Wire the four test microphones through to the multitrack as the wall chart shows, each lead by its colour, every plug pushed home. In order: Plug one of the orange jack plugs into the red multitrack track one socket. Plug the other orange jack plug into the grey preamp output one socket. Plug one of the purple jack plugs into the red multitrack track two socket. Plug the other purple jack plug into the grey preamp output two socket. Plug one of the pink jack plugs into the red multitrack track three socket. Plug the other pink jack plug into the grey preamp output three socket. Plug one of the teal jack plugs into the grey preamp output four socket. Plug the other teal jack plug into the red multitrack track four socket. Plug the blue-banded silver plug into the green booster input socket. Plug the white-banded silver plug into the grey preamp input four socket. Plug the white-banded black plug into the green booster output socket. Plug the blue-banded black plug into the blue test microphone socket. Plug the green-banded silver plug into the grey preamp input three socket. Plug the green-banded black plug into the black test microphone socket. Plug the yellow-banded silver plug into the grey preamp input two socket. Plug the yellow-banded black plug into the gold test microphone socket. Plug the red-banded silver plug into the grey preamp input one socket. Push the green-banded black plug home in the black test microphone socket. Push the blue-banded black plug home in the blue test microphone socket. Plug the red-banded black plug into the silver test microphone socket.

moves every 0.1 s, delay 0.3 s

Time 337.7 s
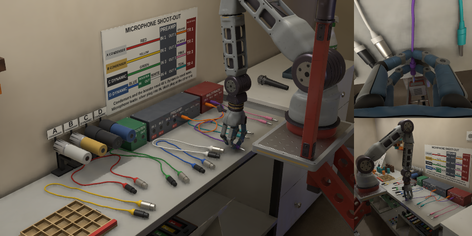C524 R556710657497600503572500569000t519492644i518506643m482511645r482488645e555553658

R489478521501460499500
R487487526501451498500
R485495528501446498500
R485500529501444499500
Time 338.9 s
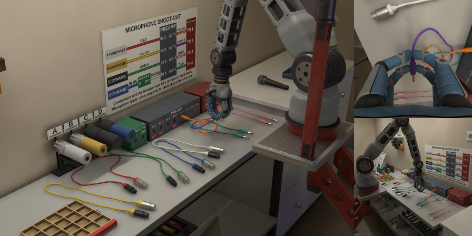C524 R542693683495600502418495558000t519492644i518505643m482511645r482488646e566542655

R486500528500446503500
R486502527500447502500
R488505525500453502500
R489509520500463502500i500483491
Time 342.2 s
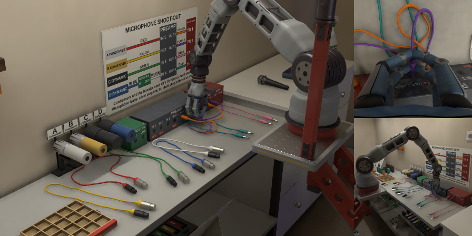C524 R522705712495599491437490423000t519494644i518504643m482510645r482487646e557568672

R489499509r500526487
R491501507t500509496i500487494m500482492r500521491
Rt500505498i500493497m500488495r500514494
R495501503t500501500i500499500m500494498r500508497
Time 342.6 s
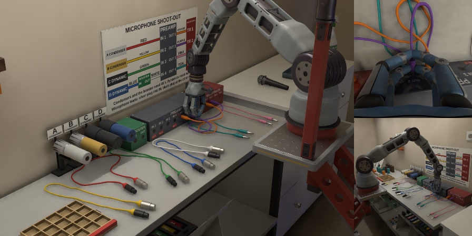C524 R520705714495599490437489423000t519494644i518504643m482509645r482488646e557569672

Rm500494498
hold
hold
hold
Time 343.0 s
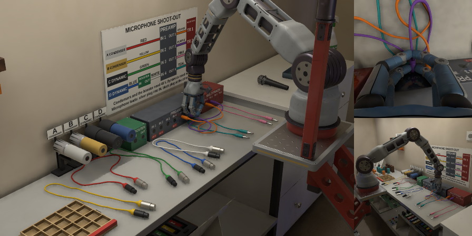C524 R518704715495599490437489423000t519492645i518504644m482510645r482488646e556570672

Rt499500500i500502501m500497499r500505498
hold
Rt500501500r500505499
hold
hold
hold
Rr500506498
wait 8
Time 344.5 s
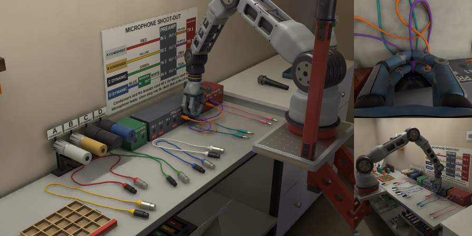C524 R518704715495599490437490423000t519491646i518505644m482511645r482488646e556570672

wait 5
R497501502
R498501501
R499502500
R500502499
hold
Rt500503499i500497499m500493498r500509497
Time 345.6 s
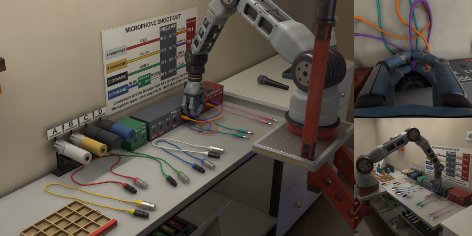C524 R518704715495599491437490423000t519491646i518505644m482511645r482488646e556569672

R500502499
Ri500496499m500492498
Rr500509497
Rt500499500i500501500m500496499r500505498
Rt500493500i500509501m500504500r500498499
Rt500489501i500514502m500509501r500493500
Rt500490501m500510501r500492501
Rr500493501
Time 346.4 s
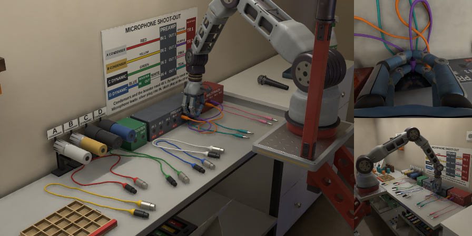C524 R518704715494599491437490423000t519492646i518506645m482510646r482488646e556569672

Rm500503500r500497500
hold
R501500499
R502500498
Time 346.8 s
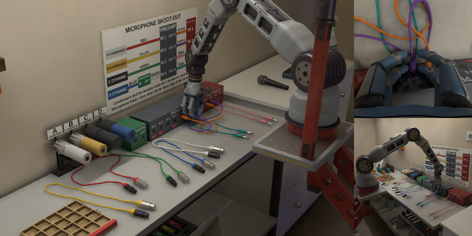C524 R518705714495599491437490423023t519480647i518519647m482520647r482480647e556569672

R504501497500499500500
R506501496501499501500
R507501495501499501500
R506501496
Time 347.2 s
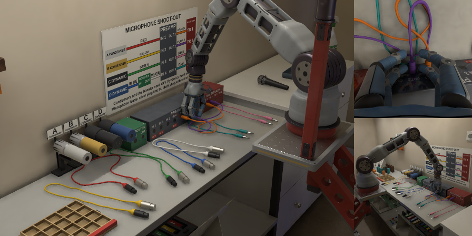C524 R519705714495599491437490423023t519480647i518519647m482520647r482480646e556569672

R503501498500499500500
hold
hold
hold
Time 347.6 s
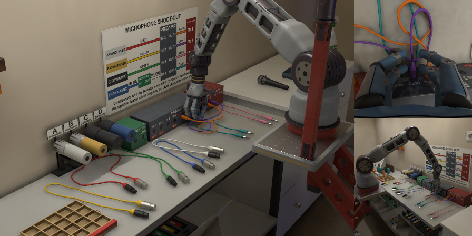C524 R521706712494599492438490422023t519480647i518519647m482520647r482480646e557567672

Rt500504500i500496500m500497500r500503500
Rt500505500i500495500m500495500r500504500
Rt500505500i500495500r500504500
Rt500505500i500494500m500495500r500504500
Rt500505500i500495500m500495500r500504500
Rt500505500i500494500m500495500r500504500
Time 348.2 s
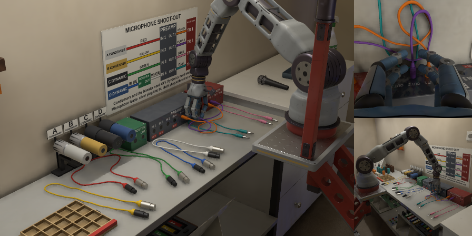C524 R522706712494599492439490422018t519483647i518517647m482518647r482482646e558567672

Rt500505500i500494500m500495500r500499500
Rt500505500i500494500m500500499r500499500
Rt500506500i500494500
Rt500507499i500493499m500500499
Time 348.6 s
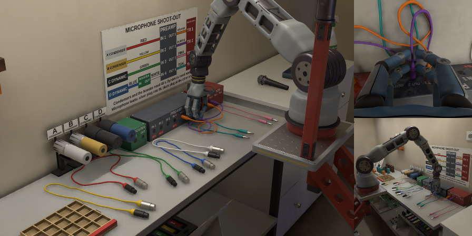C524 R522706712494599492439490422005t519489647i518511647m482513647r482485647e558567672

Rt500504498i500495498m500499500r500501500
Rt500511495i500485493m500488496r500512496
Rt500518491i500475487m500478491r500521491
Rt500523488i500469482m500473486r500527487
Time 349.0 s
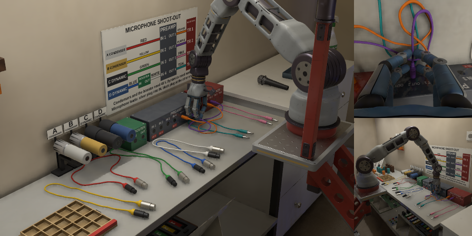C524 R522705712494599492439490422001t519491649i518508649m482513646r482484647e558567672

hold
Ri500470482r500525487
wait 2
R499500501
R498500502
R495500504
R492500507
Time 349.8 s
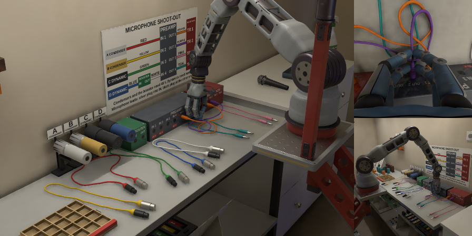C524 R522706712494599492439490422000t519492648i518507648m482511646r482487646e558567672

R490500509
R488500510
R488499510
R488498510m500475487
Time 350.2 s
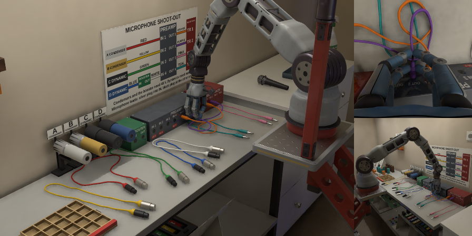C524 R521706713495599491439489422000t519492648i518507648m482511646r482487646e557568672

R489498510
hold
hold
R493498507
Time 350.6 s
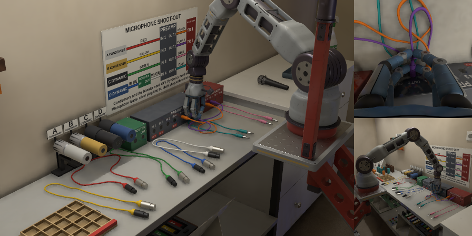C524 R520706713495599490439489422000t519492648i518507648m482510646r482487646e557570672

R496498504
R498498502
R500498501
R500498501
hold
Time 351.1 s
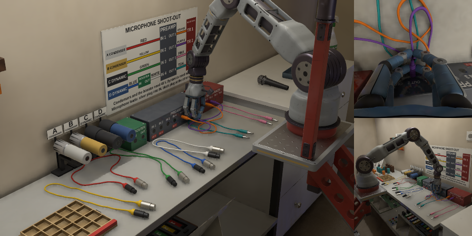C524 R520706713495599491439489422000t519492648i518507648m482510646r482487646e557569672

R499499501
hold
Rt499521488
Rt499514492i500480488m500483492r500518492
Rt499499497i500498496m500498498r500504498
Rt499490499i500511499m500508501r500494501
Rt499488500i500513500m500509501r500493501
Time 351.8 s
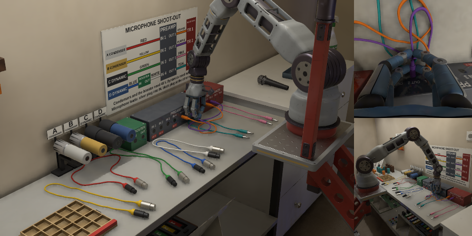C524 R520706713494599491439490422000t519492648i518507648m482510646r482487646e557569672

Rt500489500i500514500m500509501r500493500
Rt500496500i500506500m500504500r500497500
hold
R500499500t500501500
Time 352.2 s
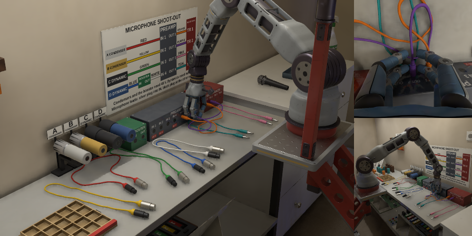C524 R520706713494599492439490422020t518482647i518517647m482518647r482482647e557569672

R501495499i500499500
R502489499
R503482498
R504477498500502500500
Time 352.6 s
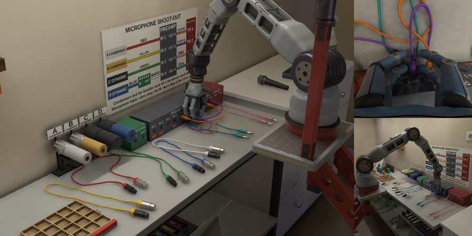C524 R520705713494599492439490422025t518480647i518520646m482520646r482480647e557568672

R509477499500508500500
R515480502501516500500
R526488505501528499500
R535494508500540498500
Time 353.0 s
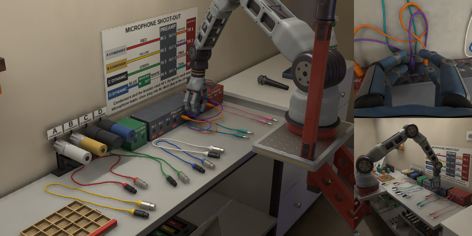C524 R521697713494599492437490423024t518480647i518520646m482520646r482480647e559563670

R542499510500549498500
R546500511501554498500
R548500511500556498500
R547500511500557498500
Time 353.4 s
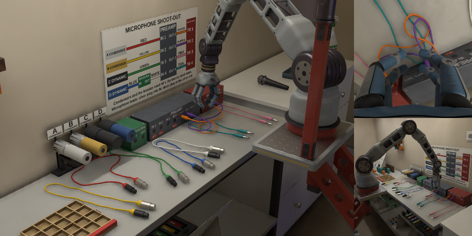C524 R533693715492600496409491459024t518480647i518520646m482520646r482480647e566556669

R547500511499557498500
R547500511499557498500
R548500512499557498500
R547500512499557498500
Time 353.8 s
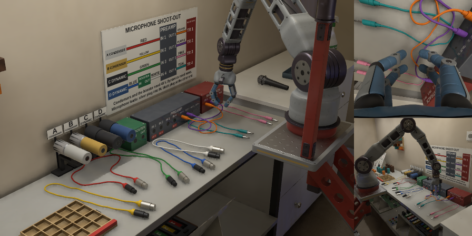C524 R553693720494600502408494538024t518480647i518520646m482520646r482480647e577552671

R547500512498557498500
R547500512498556499500
R547500512498556499500
R545501511498554499500
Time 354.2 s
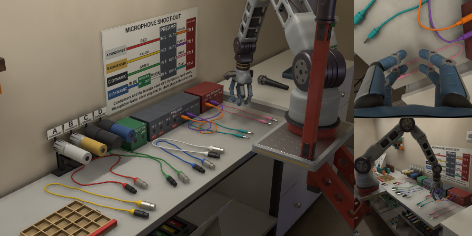C524 R576693726499600503475497597024t518480647i518520646m482520646r482480647e590551675

R539503509499547500500
R532506508499538500500
R520509505499525500500
R510511503500513500500
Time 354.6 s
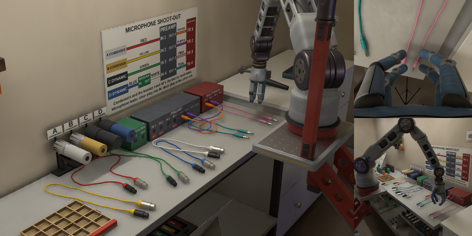C524 R594693730500600500548500588024t518480647i518520646m482520646r482480647e601552679

R504509501500505499500
R501507500
R500504500500500500500
R500501500
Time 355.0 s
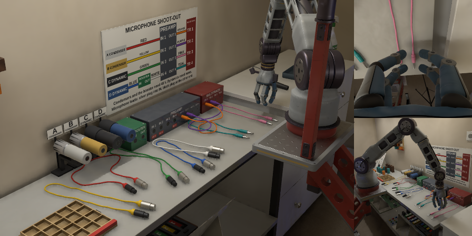C524 R600697732499600500568501573024t518480647i518520646m482520646r482480647e605555681

hold
hold
R501507499501499501500t500502500i500499500m500499500r500502500
R502516497502498501500t500501500r500501500
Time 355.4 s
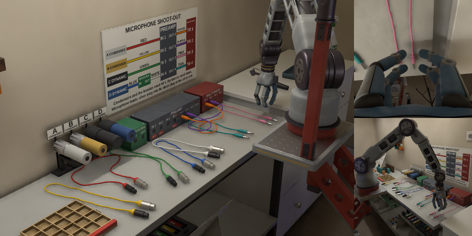C524 R600698732500600499569501573024t518480647i518520646m482520646r482480647e605556682

R504526496502497502500t500505499i500492498m500492498r500508498
R504531496502497502500t500501500i500499500m500499500r500501500
R503530497t500501500i500499500m500499500r500501500
R501524498t500507498i500491497m500491497r500509497
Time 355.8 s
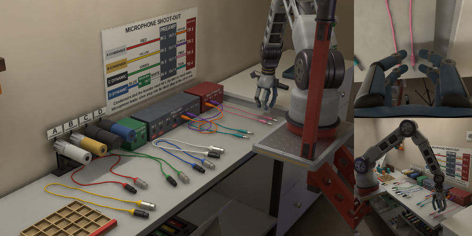C524 R601703731499600501567500574022t518481647i518519646m482519646r482481646e605558683

R500516499t500501501i500500501m500500501r500500501
R500508500t500503499i500496499m500496499r500504499
R500504500t500497501i500505502m500504502r500496502
Rr500495502
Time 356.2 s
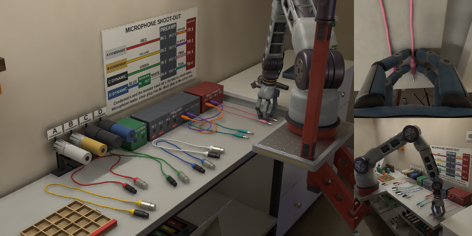C524 R602714730497600502566500575010t518486645i518512645m482513645r482487645e606566688

Rm500505503r500495503
Rt500498501m500506503r500494503
Rt500500501i500500501
Rt500504501i500496501m500504502r500496502
Rt500505500
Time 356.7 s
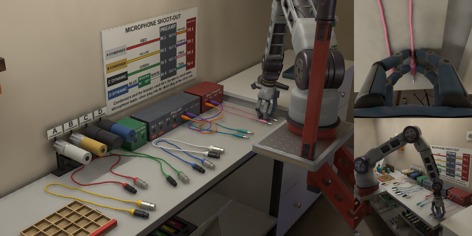C524 R602714730497600502566500575015t518485646i518515646m482513645r482486645e606567688

Rt500506500i500495500r500497501
Rt500506500i500494500m500503501
Rt500505500i500494500
Rt500506500i500495500
Rt500506500i500494500
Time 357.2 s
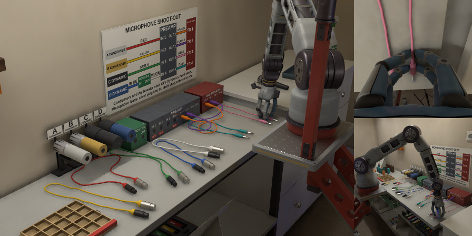C524 R602714731497600502566500575006t518490647i518512647m482514646r482485646e606567688

Rt500507499i500493499
R500506500500500500500t500508499i500492499
Rt500505498i500495498m500499500r500501500
Rt500512494i500485493m500488496r500512496
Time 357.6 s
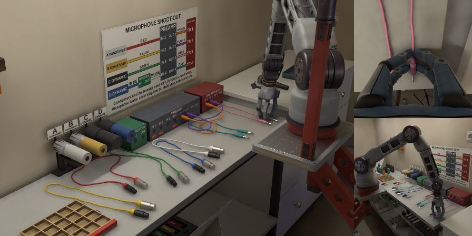C524 R602714730497600503565500576001t518492648i518509648m482516646r482484646e606566688

Rt500519490i500475487m500478491r500522491
Rt500523488i500469483m500475488r500525488
Rt500523488
Ri500471483r500522489
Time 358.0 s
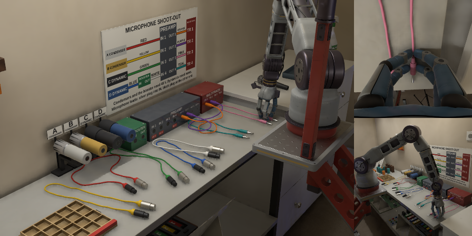C524 R602714731496600503565500576000t518493648i518509648m482513646r482487645e606566688

hold
hold
R500499499
R500492499
R500480500
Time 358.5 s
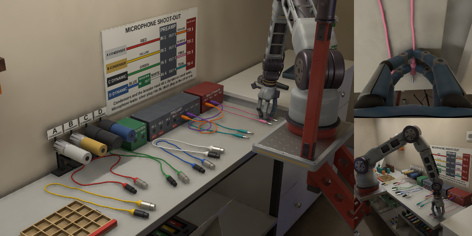C524 R602714731496600503565500576000t518495647i518507647m482512645r482489645e606566688

R499470501500498500500
R497465502500493500500
R494465503500486500500
R489470506500473499500
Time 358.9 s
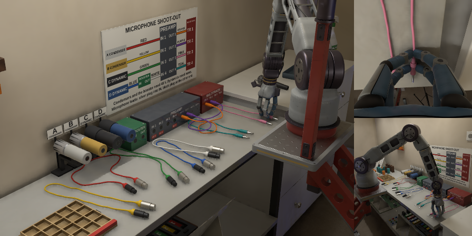C524 R602710730497600503565500576000t518495647i518507647m482512645r482489645e606563687

R485477509500461499500
R481487511500452499500
R480494511501448500500
R479499511501446500500
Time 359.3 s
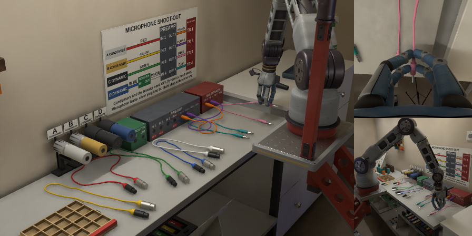C524 R599696732497600503548499588000t518495647i518507647m482512645r482489645e605554680

R479500511501445500500
R478501512501444500500
R478501512501444501500
R478500511501445501500
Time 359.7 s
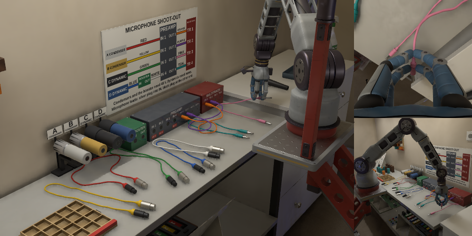C524 R590693736497600501467498595000t518495647i518507647m482512645r482489645e599555681

R479500511501445501500
R478501511502445501500
R478500512501445502500
R478500511501445502500
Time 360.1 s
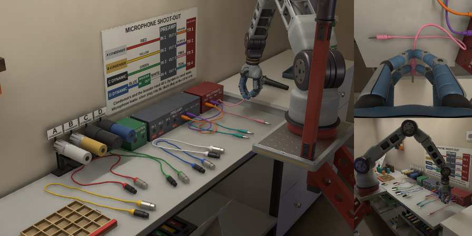C524 R582693741496600500414497551000t518495647i518507647m482512645r482489645e596558682

R480501511501446502500
R482503510501452501500
R484507509500460501500
R487513507500473501500
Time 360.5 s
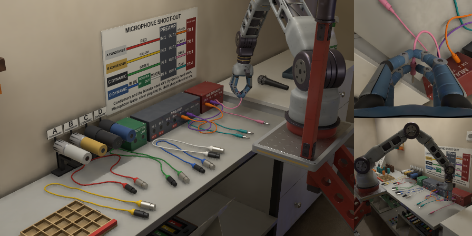C524 R572693746495600497407495465000t519496647i518507647m482512645r482489645e590563684

R491518506500484501500
R493520505500493500500
R495520503
R496517502
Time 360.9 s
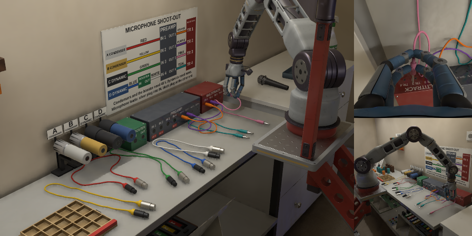C524 R566697749496600495435494424000t519496647i518507647m482512645r482489645e586570687

R497512502
R499506502
R500502501
hold
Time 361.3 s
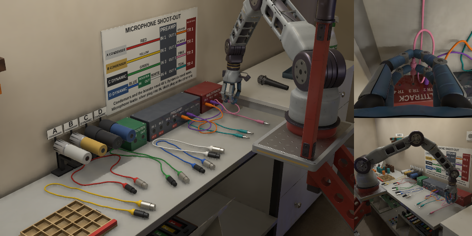C524 R564704750496600495438494422000t519496647i518507647m482512645r482489645e585575689

hold
R499499501500498500500
R498498503500496499500
R496499505500495499500
R495499505499496500500
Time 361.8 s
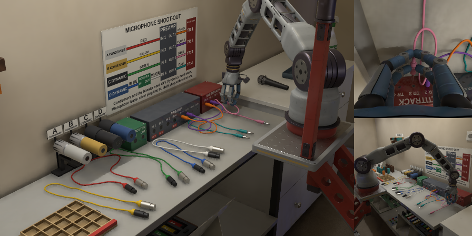C524 R563705751496600495438494422000t519496647i518507647m482511645r482489645e584577689

R494499506499498500500
R493500506500499500500
R492501506
R493500506
